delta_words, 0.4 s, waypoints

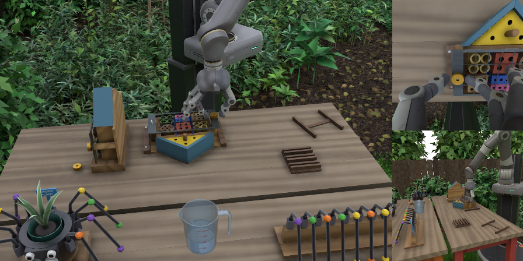R 36 757 1240, 0 100 0, -100 0 -4, 32, tips 0 -29 175, 30 106 171, 0 26 177, -30 106 171. Base. Camera 863, -2 56 83, 100 4 0

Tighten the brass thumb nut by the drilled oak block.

R away 1 ccw 50 tipright 1 open 2t500499500i500518487m500501500r500519487 B500500500
